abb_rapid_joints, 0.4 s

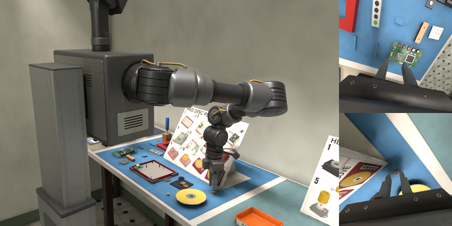R joints 82 31 -117 116 -64 -19 27, 401 -218 37, 0 0 -100, -57 -82 0, 24. L joints 96 54 -124 117 -63 -10 -119, 416 377 94, 1 1 -100, -100 -2 -1, 36. Torso joints 800. Base. Camera -483 -906 622, 66 71 -25, 73 -68 1
T_ROB_R: MoveAbsJ [82.2,31.0,-117.0,116.2,-64.1,-19.1,26.9], vmax, fine, tool0;
T_ROB_R: g_MoveTo 23.7;
T_ROB_L: MoveAbsJ [95.6,54.4,-123.5,117.2,-62.6,-10.2,-119.1], vmax, fine, tool0;
T_ROB_L: g_MoveTo 35.8;
Set_torso [800.3];
Set_base [0.0,0.0,0.0];

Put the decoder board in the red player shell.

T_ROB_R: MoveAbsJ [82.2,31.0,-117.0,116.4,-64.2,-19.2,27.1], vmax, fine, tool0;
T_ROB_L: MoveAbsJ [91.0,54.9,-124.5,117.1,-59.1,-14.4,-124.9], vmax, fine, tool0;
